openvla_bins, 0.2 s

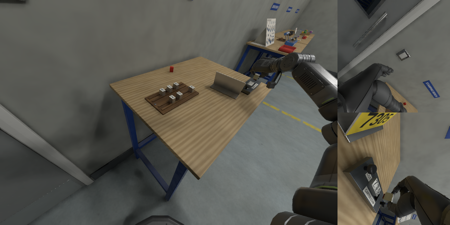R 511 -218 670, 50 11 86, -68 -57 47, 8, tips 16 31 124, 17 64 125, 7 45 63, -10 43 56, -22 42 51. L -250 -107 72, 45 -56 69, 89 20 -42, 96, tips 15 12 123, 21 -106 124, 4 -106 125, -13 -107 122, -28 -104 102. Base. Camera 350, 10 -70 -71

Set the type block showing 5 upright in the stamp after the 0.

127 133 133 128 128 128 0 128 128 128 128 128 128 128 128 128 128 128 128 128 128 128 128 128 128 128 128 128 255 128 128 128 128 128 128 128 128 128 128 128 128 128 128 128 128 128 128
